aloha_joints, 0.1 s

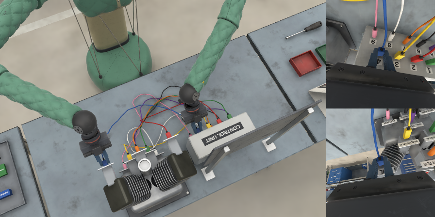R joints 111 46 -110 90 -101 60 -132, 985 -309 1154, 57 0 -82, -1 100 0, 17. L joints 103 31 -116 90 66 -55 71, 984 127 999, 58 1 -81, 0 100 0, 17. Torso joints 679. Base. Camera 1294 -197 2401, -31 15 -94, 41 91 1
[1.805, 0.541, -2.016, 1.565, 1.155, -0.958, 1.240, 0.15, 1.938, 0.799, -1.917, 1.563, -1.767, 1.046, -2.303, 0.15, 0.679, 0.000, 0.000, 0.000]

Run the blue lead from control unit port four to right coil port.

[1.806, 0.543, -2.016, 1.569, 1.156, -0.961, 1.240, 0.29, 1.938, 0.801, -1.918, 1.566, -1.766, 1.046, -2.302, 0.29, 0.679, 0.000, 0.000, 0.000]
